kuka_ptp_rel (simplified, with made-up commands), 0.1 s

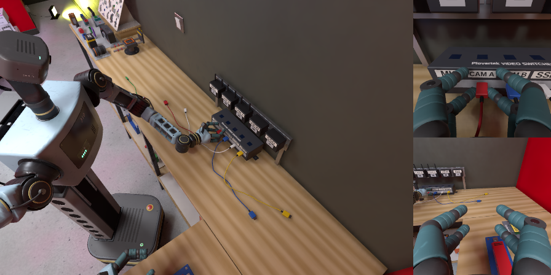R joints 21 124 -72 129 61 45 108, 392 -364 1075, 83 52 -21, 53 -85 0, 44, tips 19 -30 131, 19 30 131, -19 29 131, -19 -30 131. L joints 22 28 -48 86 137 78 5, 585 305 904, 75 63 -23, 64 -77 -1, 41, tips 18 29 131, 19 -28 131, -19 -15 130, -19 14 129. Torso joints 754. Base. Camera 580 -488 1852, -5 62 -79, 100 7 0

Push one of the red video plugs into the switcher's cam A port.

R: GRIP(43.8)
L: PTP_REL {A1 -0.11, A2 -0.02, A3 -0.04, A4 0.20, A5 -0.07, A6 0.18, A7 -0.03}
L: GRIP(39.4)
L: SET_middle({middle_x 0.0, middle_y -8.7, middle_z 15.3})
L: SET_ring({ring_x 0.0, ring_y 8.5, ring_z 15.2})
